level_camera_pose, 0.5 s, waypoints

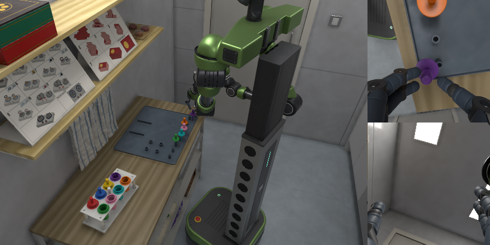R 222 771 1590, -15 -98 13, 76 -20 -62, 126, tips 0 -75 146, 12 74 147, -12 74 147. L 75 1242 1681, 0 100 0, -83 0 55, 24, tips 0 21 145, 12 -20 146, -12 -20 146. Base. Camera 2122, 1 63 78, 100 -1 0
R555693647485402513576480438126t500500500i500500500m500500500 L519811670500600500417500555024t500500500i500500500m500500500 B500500500

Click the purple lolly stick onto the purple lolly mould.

L519817670500600500417500555022i500502500m500501500
